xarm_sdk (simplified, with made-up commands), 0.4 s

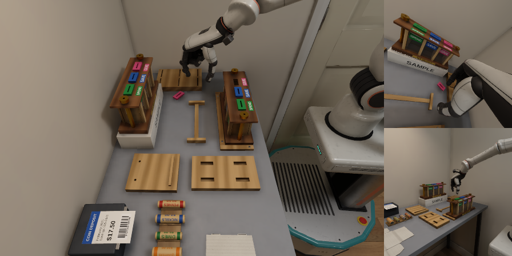R 672 -63 155, 5 -2 -100, 96 -28 6, 41, tips 22 21 177, 22 104 178, 9 62 105, -14 57 94, -30 55 85. Base. Camera 609 644 620, 9 -67 -73, -100 -10 -3
arm.set_servo_cartesian([671.5, -63.3, 155.1, 176.8, 0.2, 73.6])
arm.set_gripper_position(255)
arm.move_thumb(21.6, 20.6, 177.0)
arm.move_index(21.5, 104.0, 178.2)
arm.move_middle(9.3, 61.5, 105.2)
arm.move_ring(-13.7, 56.7, 93.8)
arm.move_little(-30.0, 55.4, 84.6)
base.move(0.0, 0.0, 0.0)

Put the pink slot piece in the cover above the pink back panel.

arm.set_servo_cartesian([742.5, -101.7, 104.2, 177.1, 0.2, 63.3])
arm.set_gripper_position(153)
arm.move_thumb(21.6, 32.9, 177.0)
arm.move_index(21.7, 97.2, 178.3)
arm.move_middle(9.3, 61.4, 104.9)
arm.move_ring(-13.8, 57.2, 93.3)
arm.move_little(-30.1, 55.8, 84.5)
